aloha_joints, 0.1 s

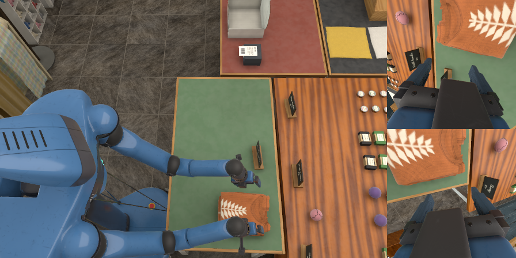R joints -11 35 87 -1 -100 -86, 679 -106 202, 36 5 -93, 93 10 36, 94. L joints -10 34 88 -2 -101 -86, 678 116 202, 36 -4 -93, -93 10 -36, 94. Torso joints 689. Base. Camera 500 -308 1699, -6 43 -90, 100 4 -5
[-0.176, 0.600, 1.528, -0.027, -1.757, -1.508, 1.00, -0.190, 0.608, 1.514, -0.024, -1.749, -1.501, 1.00, 0.689, 0.000, 0.000, 0.000]

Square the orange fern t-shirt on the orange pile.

[-0.221, 0.554, 1.586, -0.042, -1.800, -1.468, 0.83, -0.242, 0.565, 1.568, -0.039, -1.790, -1.456, 0.85, 0.689, 0.000, 0.000, 0.000]
